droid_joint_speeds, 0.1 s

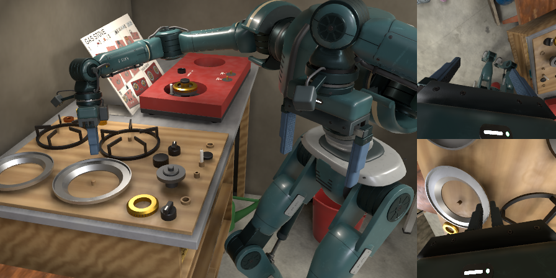R joints 74 50 -75 77 -90 80 43, 552 -292 61, 8 24 -97, -30 -92 -25, 17. L joints 119 70 -89 127 -64 106 -107, 315 272 269, 0 0 -100, 22 -98 0, 110. Torso joints 349. Base. Camera 699 643 586, -41 -78 -48, -89 46 0

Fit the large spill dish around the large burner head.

[-0.07, -0.02, -0.02, -0.04, -0.02, -0.08, -0.03, 0.84, 0.00, -0.01, 0.00, 0.00, 0.00, 0.00, 0.00, 0.00, -0.001, 0.000, 0.000, 0.00]
